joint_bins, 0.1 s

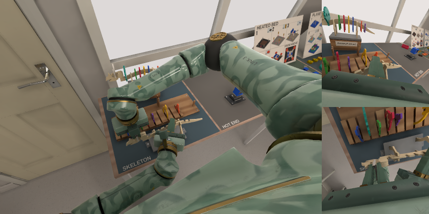R joints 83 23 -107 105 -132 90 -115, 377 -75 132, 0 -5 -100, -9 -99 5, 10. L joints 29 -7 -91 74 -43 -56 107, 365 -234 121, 77 -61 -15, -62 -78 0, 0. Torso joints 451. Base. Head -28 52. Camera 98 -35 642, 54 -29 -79, -48 -88 0

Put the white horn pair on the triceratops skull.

128 128 128 128 128 128 128 47 128 128 128 128 128 128 128 0 128 128 128 128 128 128
